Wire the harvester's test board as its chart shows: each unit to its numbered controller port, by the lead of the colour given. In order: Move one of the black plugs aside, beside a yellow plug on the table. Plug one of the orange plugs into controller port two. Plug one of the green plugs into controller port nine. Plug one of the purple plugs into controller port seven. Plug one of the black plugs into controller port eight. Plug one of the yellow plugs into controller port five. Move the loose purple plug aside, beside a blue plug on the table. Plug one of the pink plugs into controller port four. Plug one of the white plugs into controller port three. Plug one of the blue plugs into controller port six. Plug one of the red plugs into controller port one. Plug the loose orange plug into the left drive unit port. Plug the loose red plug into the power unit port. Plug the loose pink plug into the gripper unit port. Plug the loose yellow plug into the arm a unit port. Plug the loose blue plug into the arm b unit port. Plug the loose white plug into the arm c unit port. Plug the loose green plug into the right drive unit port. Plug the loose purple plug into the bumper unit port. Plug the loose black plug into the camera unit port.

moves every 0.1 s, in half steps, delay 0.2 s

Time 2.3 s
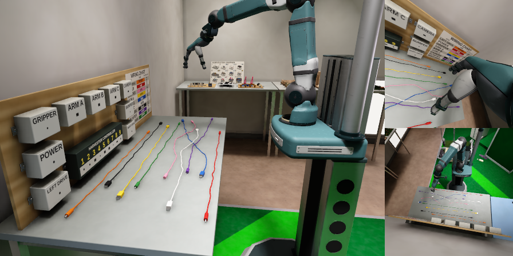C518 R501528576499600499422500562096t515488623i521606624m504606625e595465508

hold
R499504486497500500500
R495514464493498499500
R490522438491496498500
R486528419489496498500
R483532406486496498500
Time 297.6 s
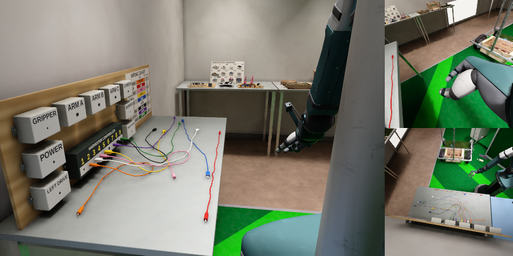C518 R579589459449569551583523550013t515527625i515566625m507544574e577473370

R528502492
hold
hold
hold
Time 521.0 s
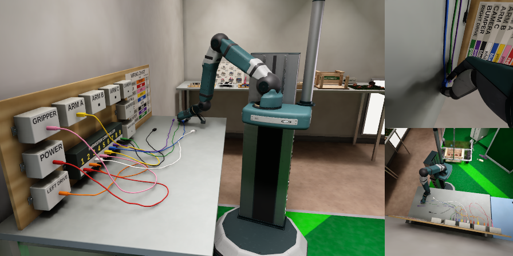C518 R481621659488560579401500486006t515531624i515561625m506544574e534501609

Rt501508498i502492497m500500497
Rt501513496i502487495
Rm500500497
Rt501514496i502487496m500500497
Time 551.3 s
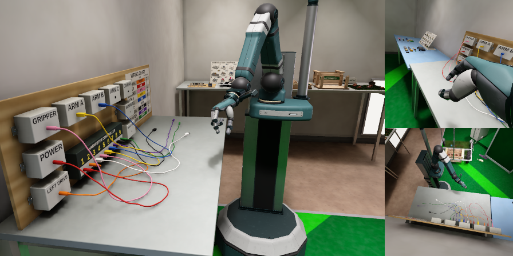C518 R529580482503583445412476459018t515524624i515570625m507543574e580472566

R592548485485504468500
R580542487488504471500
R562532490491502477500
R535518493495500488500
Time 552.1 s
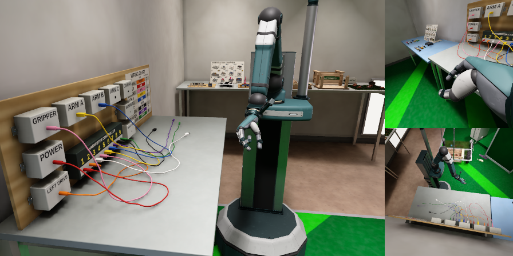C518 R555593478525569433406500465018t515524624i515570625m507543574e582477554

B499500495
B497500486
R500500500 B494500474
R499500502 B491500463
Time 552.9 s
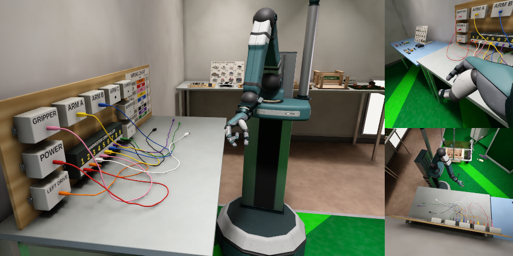C518 R542593488517570430403500476018t515524624i515570625m507543574e578477560

B482501423
B481502417
B481502413
B480502413
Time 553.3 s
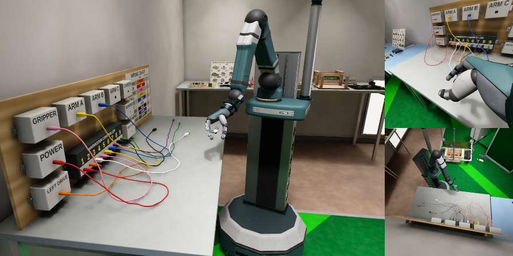C518 R521593510503570428400500496018t515524624i515570625m507543574e571477572

B480502414
B480502413
B481502415
B481502420
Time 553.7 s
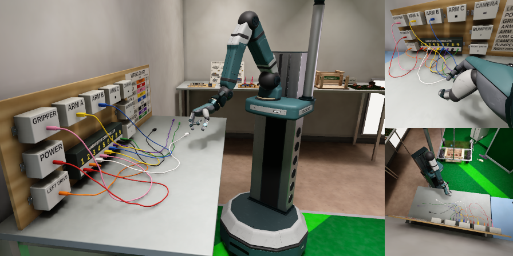C518 R502593541485570430402500520018t515524624i515570625m507543574e566477589

B482502426
B484502432
B486502440
B488501449
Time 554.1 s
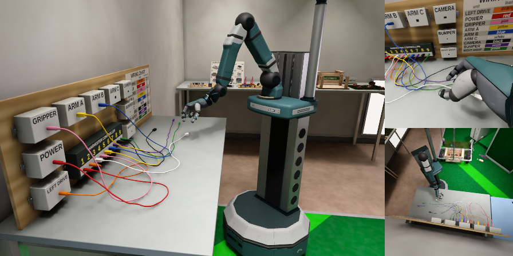C518 R492593573470570435409500542018t515524624i515570625m507543574e565477606

B490501459
R501500498 B492501469
B495501479
B497501490
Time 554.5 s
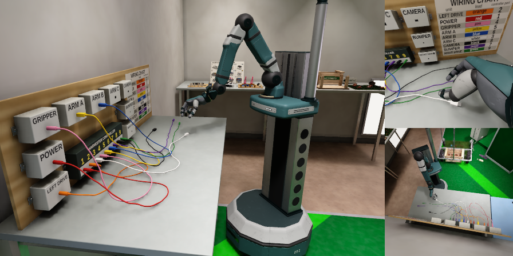C518 R489593596460570440416500555018t515524624i515570625m507543574e566477619

R498500499
hold
hold
hold
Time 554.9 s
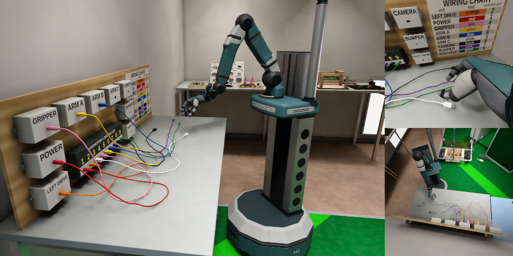C518 R489593598459569441417500556018t515524624i515570625m507543574e567477620

hold
R507522504501500498500 B500500500
R513546509504500498500
R518566513505498497500
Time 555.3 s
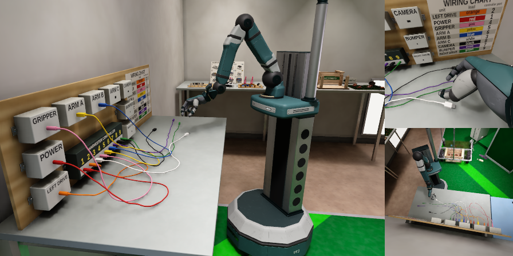C518 R490595598460570441417500556018t515524624i515570625m507543574e566478620

R522574514507498495500
R521568513
R516554512503500497500
R510532506503500497500
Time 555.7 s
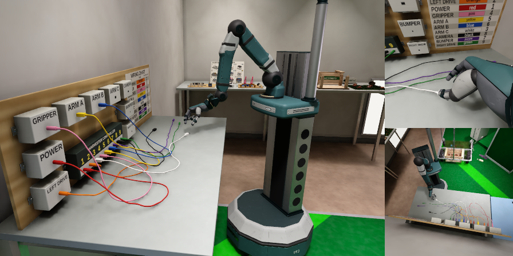C518 R494610601462573443417500555018t515524624i515570625m507543574e554487619

hold
hold
hold
R484508488501496498500
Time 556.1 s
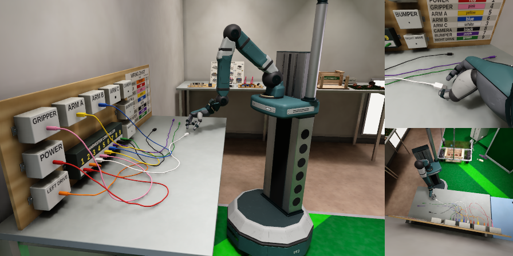C518 R495614602463574444417500555018t515524624i515570625m507543574e551490619

R470516477504492498500
R471524475504492498500
R479526482503494497500
R489524491
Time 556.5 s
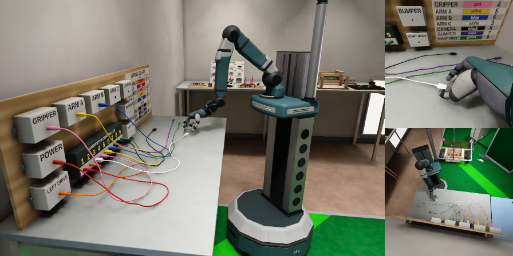C518 R491616599466576444415500552018t515524624i515570625m507543574e550491618

R497518497
R500508500
Rt499500500
Rt499505500i500496500
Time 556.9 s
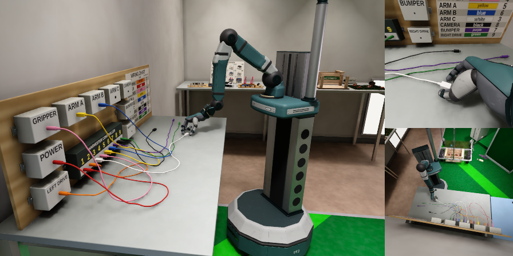C518 R489620597467576444414500551018t516524624i516569625m507543574e547495616

Rt499504500
hold
Rt499504500i500496500
Rt499504500i500496500
hold
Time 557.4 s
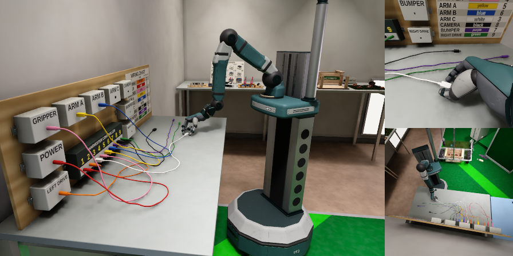C518 R490620597467576444414500551013t516527624i516567625m507543574e546495616

Rt499504500i500495500
Rt499504500i500495500
Rt499505500i500495500
Rt499505500i500494500
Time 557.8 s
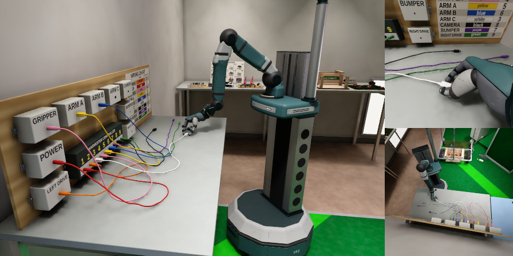C518 R489620597467576444414500551008t517531625i516563626m507543574e546495616

Rt499501499i500498499
Rt499505498i500494498m500500499
Rt500507497i501492497m500500497
Ri501493498
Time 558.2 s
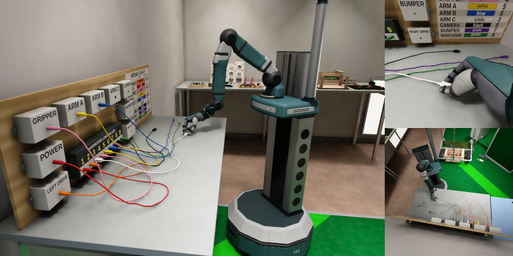C518 R489620597467576444414500551005t516532625i516561626m507543574e546495616

Rm500500497
Rt500506499m500500497
hold
Rm500500497
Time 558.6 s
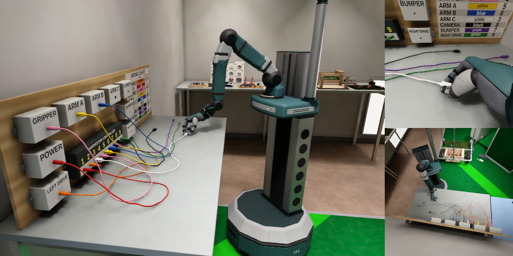C518 R489620597467576444414500551003t516533624i516560626m507544571e546496616

hold
R500504500m500500497
hold
Rm500500497
hold
R500504500503498500500
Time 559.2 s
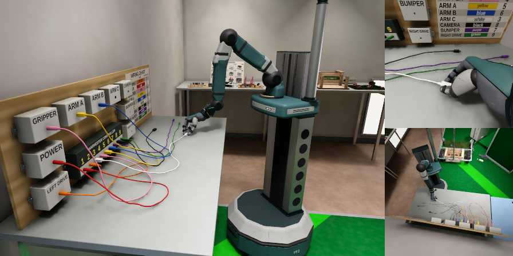C518 R489620597467576444414500551003t516534624i516560626m507544566e546496616

R498504499512490495500
R498502499522484487500
R497502497526478485500
R497502497527476487500
R497502497528474490500
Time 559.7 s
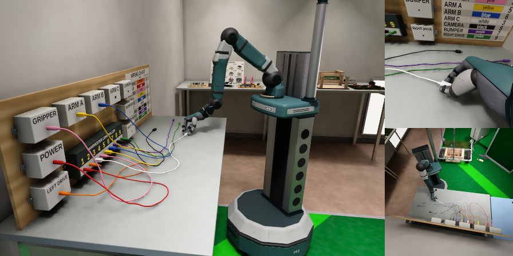C518 R489620597473582449411500546003t517533624i516560625m507544565e548493616

R497504497528472490500
R497504497526472491500
R498504496525472493500
R498504496525470495500t496506498m500501500
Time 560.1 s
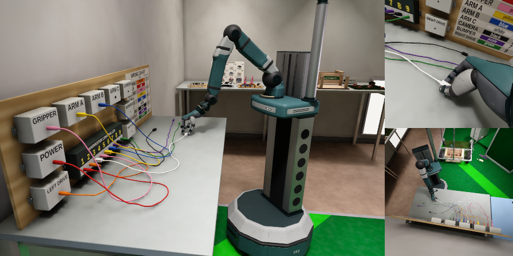C518 R489620597489592463404499528003t519533625i516559625m507544565e551490617

R498504496524470497500
R497504497525468498500
R497504497524468500500
R498504496523468501500
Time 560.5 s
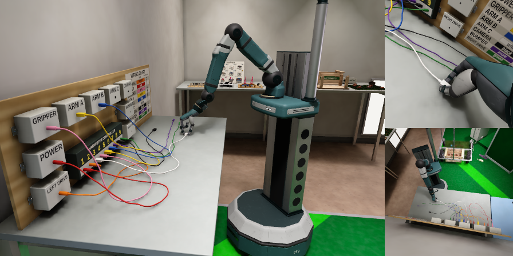C518 R489620597498598479400500507004t518533624i516560625m507544565e553489616

R498504496521468503500
R500504497521468503500
R501504496522468506500
R501504496522468506500
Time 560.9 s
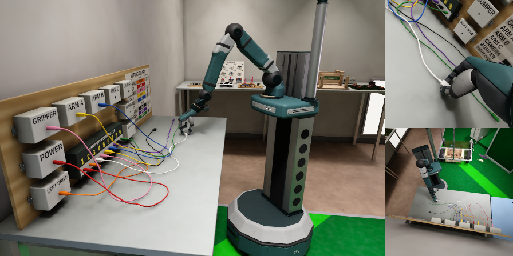C518 R488620597500600496401499484004t516533624i516559625m507545565e553489615

R500506497520468507500
R500506497522468508500
R500506497521468510500
R500506497519470511500
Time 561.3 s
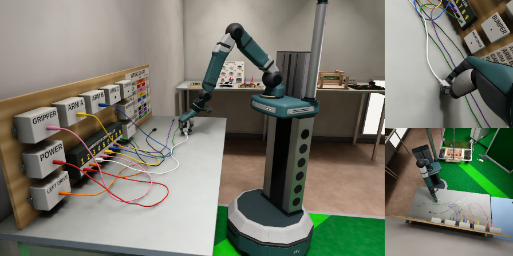C518 R488620596495599511408499462004t516533624i516559625m507545565e553489614

R500506497521470513500
R500506497521470516500
R501508498521470516500
R500508500520472517500t501507498
